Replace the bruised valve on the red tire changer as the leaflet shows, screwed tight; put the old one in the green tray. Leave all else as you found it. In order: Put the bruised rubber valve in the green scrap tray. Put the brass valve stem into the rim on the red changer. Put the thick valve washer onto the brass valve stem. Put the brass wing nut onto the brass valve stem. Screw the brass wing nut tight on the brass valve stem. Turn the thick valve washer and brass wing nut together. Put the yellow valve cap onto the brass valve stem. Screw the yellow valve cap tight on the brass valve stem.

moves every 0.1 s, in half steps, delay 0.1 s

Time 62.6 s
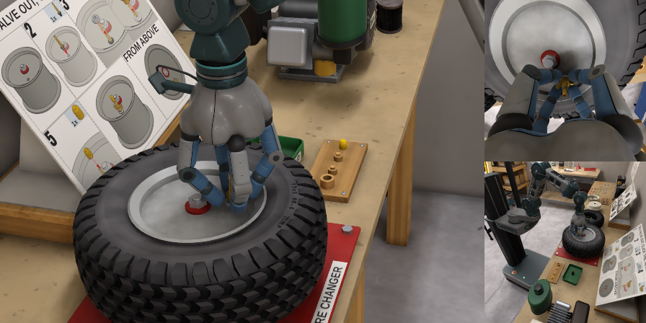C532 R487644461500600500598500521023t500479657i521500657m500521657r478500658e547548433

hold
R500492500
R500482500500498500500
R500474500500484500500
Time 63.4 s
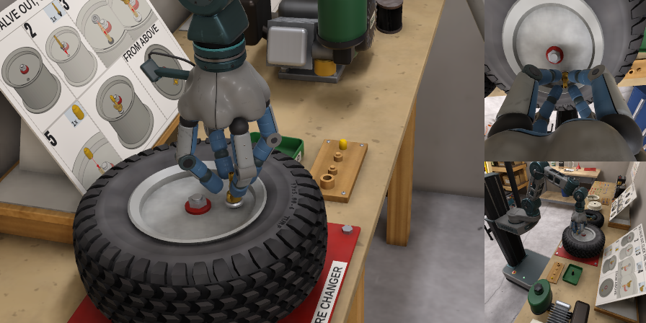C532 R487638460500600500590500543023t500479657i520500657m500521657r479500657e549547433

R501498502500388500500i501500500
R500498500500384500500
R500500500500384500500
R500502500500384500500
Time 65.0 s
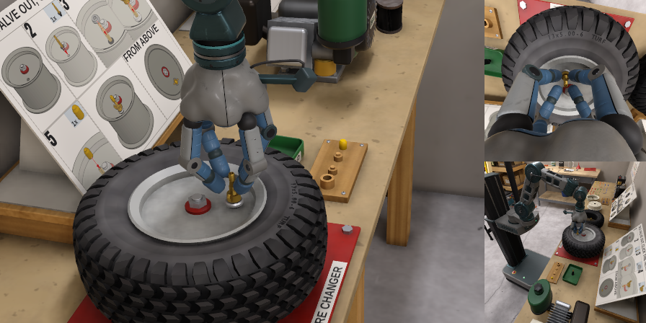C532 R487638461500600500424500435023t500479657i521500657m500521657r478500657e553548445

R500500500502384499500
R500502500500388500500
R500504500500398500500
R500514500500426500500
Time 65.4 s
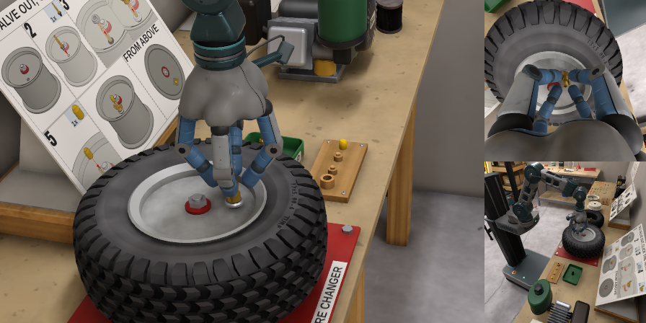C532 R487638461500600500499500400023t500479657i521500657m500521657r478500657e554549447

R499524498500460500500
R500528500500506500500
R501522502500548500500
R500512500500584500500
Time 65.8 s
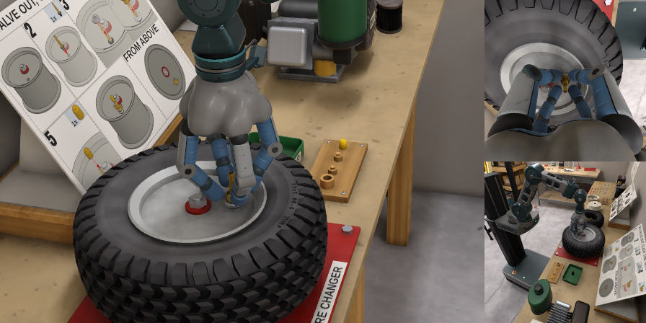C532 R487642461500600500529500404023t500479657i521500657m500521657r478500657e553550448

R500506500500604500500
R500502500500614500500
R500500500500616500500
R500500500500616500500
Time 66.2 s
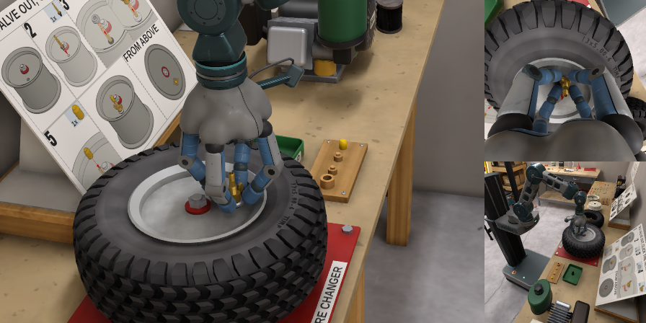C532 R487644461500600500460500408024t500479657i520500657m500522658r478500657e552550446

R500500500500616500500
R500500500500616500500
R500500500500616500500m500499500
R500500500500616500500e498498494
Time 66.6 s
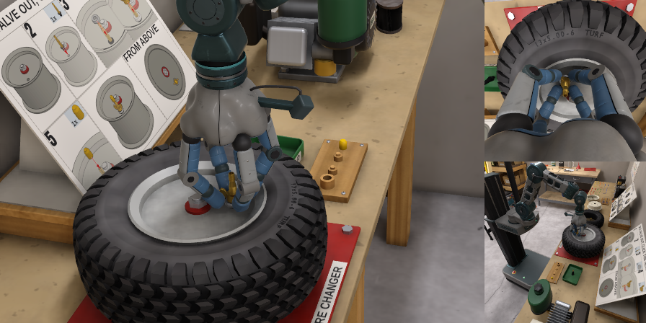C532 R487644460500600500404500471024t500479657i521500657m500522658r478500657e551549443

R500500500500616500500
R500500500500616500500
R500500500501616502500
R500500500501616502500
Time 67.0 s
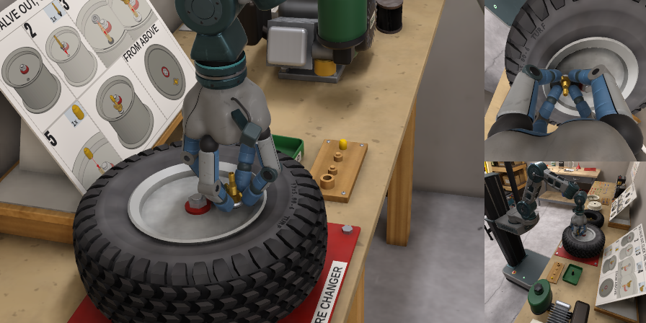C532 R487644461500600500416500554024t500479657i521500657m500522658r478500657e550549442

R500500500498616501500
R500500500498616501500m500499499
R500500500500616500500t500501500
R500500500500612500500
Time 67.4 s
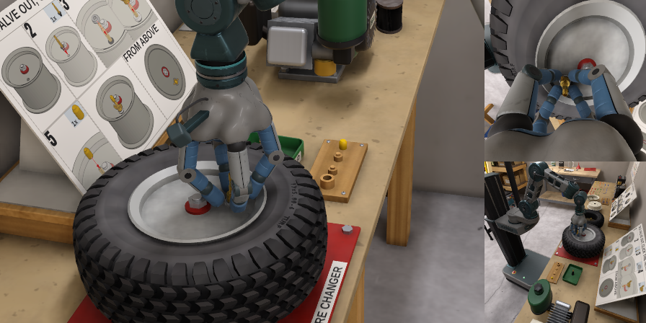C532 R487644461500600500486500599024t500478658i521500657m500521658r479500657e549548439

R500500500500602500500
R500500500500576500500
R500500500502550499500
R500500500502526499500
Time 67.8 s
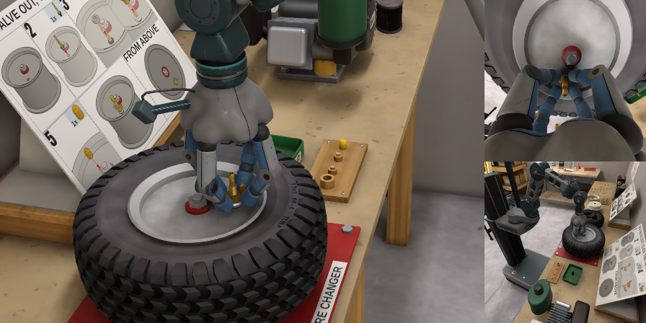C532 R487644460500600500555500584024t500479658i521500657m500521657r479500657e548548436

hold
Rm500500501
hold
R500498500
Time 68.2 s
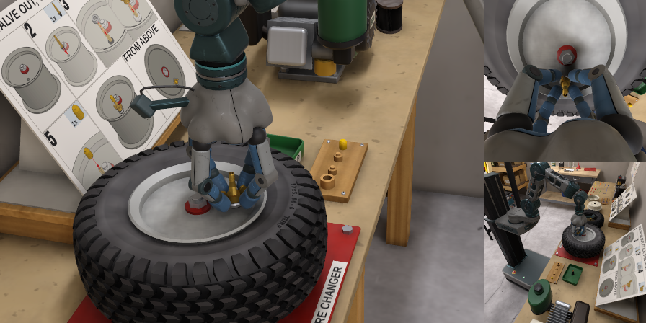C532 R487644460500600500564500577024t500479658i521500657m500522658r479500657e548548435

R500492500
R500484500500496500500m500499499
R500474500501480502500m500499499
R500470500500460500500t500501499
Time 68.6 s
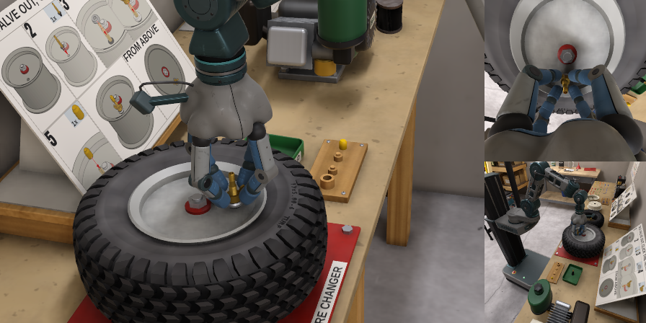C532 R487642460500600501562500579024t500479658i521500657m500522658r479500657e548548435

R500480500500430500500
R499492502500404500500
R501498502499390498500t500499500
R502498499499386498500
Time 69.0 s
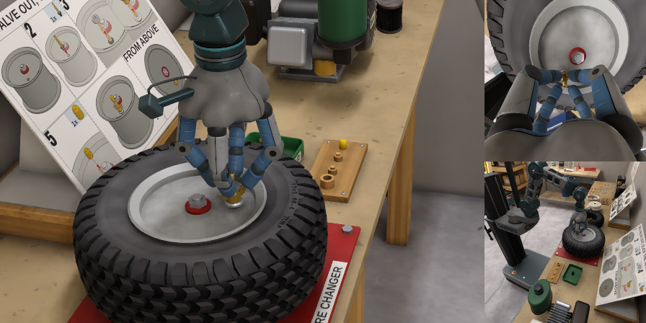C532 R487638461499600501509499600022t500480657i521500657m500521657r479500657e551547436

R500500500500384500500
R500500500500382500500
R500500500500382500500
R500500500500382500500
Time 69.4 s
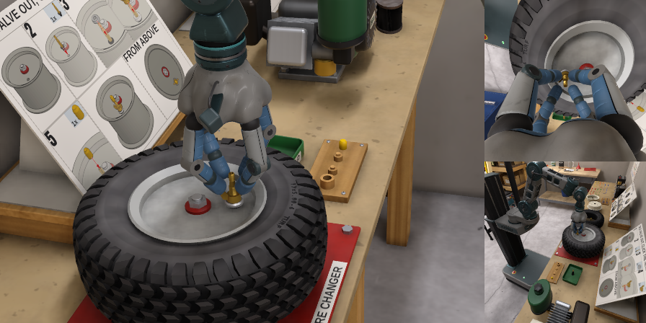C532 R487638460500600500430499571023t500479657i521500657m500521657r479500657e552547439

R500500500500382500500
R500500500499382498500
R500500500501382498500
R500500500502382499500
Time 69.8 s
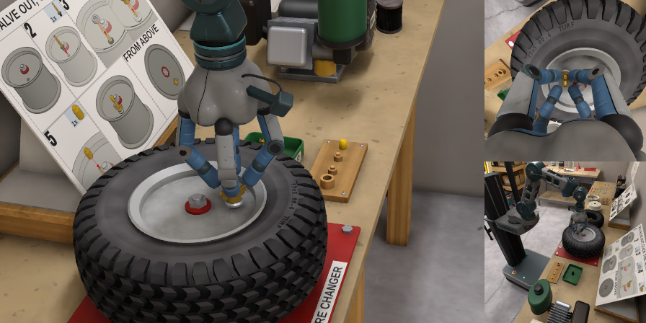C532 R487638460500600500400500492023t500479657i521500657m500521657r479500657e553547442

R500500500500384500500
R500500500500384500500
R500500500500382500500
R500500500500382500500
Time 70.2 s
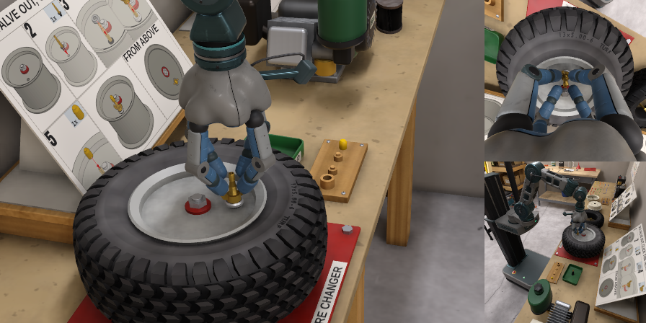C532 R487638461500600500442500419023t500479657i521500657m500521657r479500657e553548444

R501500502500382500500
R501500502500382500500
R500500500500382500500
R500500500502384499500
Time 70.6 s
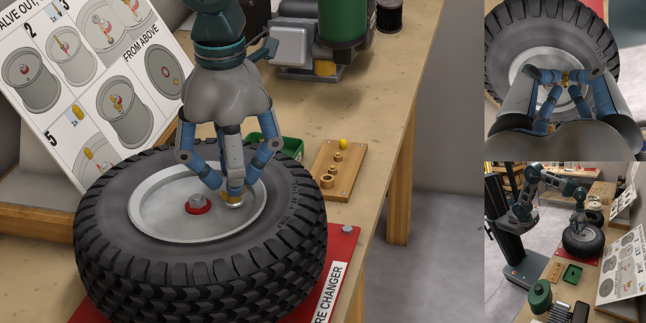C532 R487638461500600500526500403023t500479657i521500657m500521657r479500657e554549447

R500504500502390499500
R500508500500402500500
R500518500500428500500
R500526500500456500500
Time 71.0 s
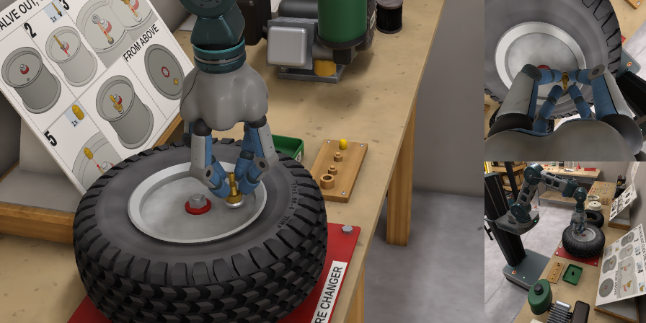C532 R487639461500600500585500448023t500479657i521500657m500521657r479500657e554550448

R500526500500480500500
R500518500
R500510500
hold
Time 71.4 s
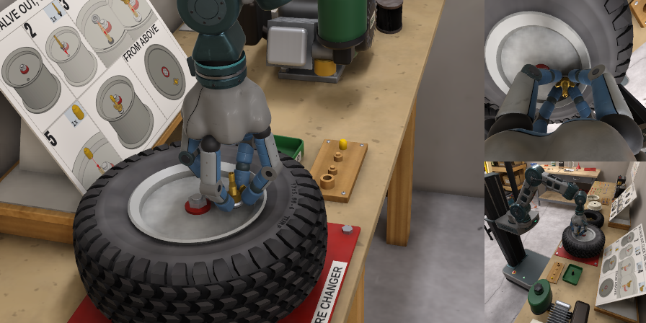C532 R487644461500600500592500460023t500479657i521500657m500521657r479500657e553552449

hold
Rm500501501
Rt500504501i495500500m500496501r504500501
Rr504500500
Rt500505500i495500500m500495500r505500500
Rt500505497i493500496m500492496r508500496
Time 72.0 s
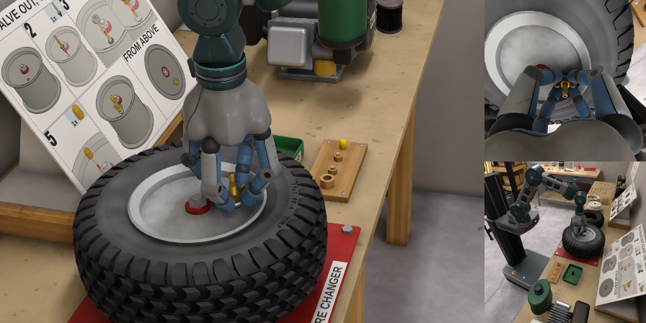C532 R487644461500600500592500460018t500481658i518500658m500518658r481500658e553552449

Rt500514491i478500486m500476485r523500486
Rt500522486i467500476m500465475r534500476
R500498500500504500500
R500500500501516502500t500523485i465500473m500463471r537500472
